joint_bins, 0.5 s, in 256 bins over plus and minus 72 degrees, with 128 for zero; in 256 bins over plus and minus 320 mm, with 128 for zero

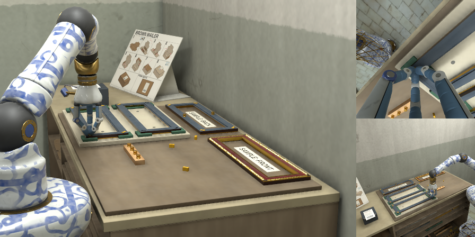R joints -46 49 33 73 -27 65 65, 303 513 57, 0 0 -100, 96 28 0, 0, tips 0 -9 146, 7 3 147, -5 2 145. Torso joints 518. Base. Camera 47 -1295 554, 28 93 -25, 96 -29 0

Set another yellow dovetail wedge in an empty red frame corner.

140 119 131 140 129 125 123 53 128 122 129 135 132 130 122 132 129 128 128 128 128
